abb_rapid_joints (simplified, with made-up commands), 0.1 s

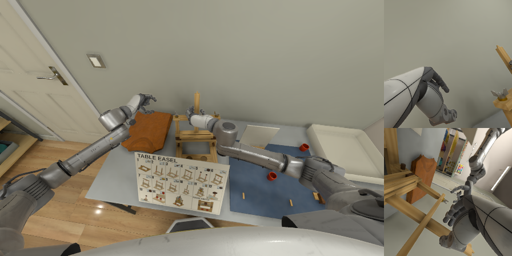R joints 25 40 -57 109 -29 -28 -7, 645 -85 302, 97 -5 -26, 5 100 -1, 30, tips 14 23 134, 25 69 136, 7 70 136, -11 70 131. L joints 29 43 -47 93 7 -8 64, 725 142 293, 41 -56 -72, -75 24 -61, 28, tips 14 -20 134, 16 -82 135, 7 -47 80, -11 -44 71. Torso joints 883. Base. Camera 131 -8 825, 62 -7 -79, -11 -99 0
T_ROB_R: MoveAbsJ [25.0,40.5,-57.3,108.9,-28.7,-28.2,-6.8], v10, fine, tool0;
T_ROB_R: g_MoveTo 30.1;
T_ROB_R: Set_thumb [14.0,23.1,134.4];
T_ROB_R: Set_index [24.8,69.3,135.6];
T_ROB_R: Set_middle [6.7,69.7,135.9];
T_ROB_R: Set_ring [-10.7,69.6,131.2];
T_ROB_L: MoveAbsJ [29.2,43.0,-46.7,92.7,7.3,-7.6,63.6], v10, fine, tool0;
T_ROB_L: g_MoveTo 28.5;
T_ROB_L: Set_thumb [13.6,-19.8,133.7];
T_ROB_L: Set_index [16.1,-81.8,135.4];
T_ROB_L: Set_middle [6.7,-47.1,80.1];
T_ROB_L: Set_ring [-10.6,-43.8,71.1];
Set_torso [883.1];
Set_base [0.0,0.0,0.0];

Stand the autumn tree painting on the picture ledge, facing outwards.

T_ROB_R: MoveAbsJ [26.3,42.6,-58.7,113.9,-26.5,-32.2,-7.4], v200, fine, tool0;
T_ROB_R: g_MoveTo 41.7;
T_ROB_R: Set_thumb [13.4,20.3,133.9];
T_ROB_R: Set_index [24.8,78.3,135.2];
T_ROB_R: Set_middle [6.7,78.2,135.0];
T_ROB_R: Set_ring [-10.6,78.1,131.2];
T_ROB_L: g_MoveTo 28.4;
T_ROB_L: Set_thumb [13.3,-19.0,133.7];
T_ROB_L: Set_index [15.7,-82.2,135.1];
T_ROB_L: Set_middle [6.7,-47.3,79.6];
T_ROB_L: Set_ring [-10.6,-43.8,71.2];
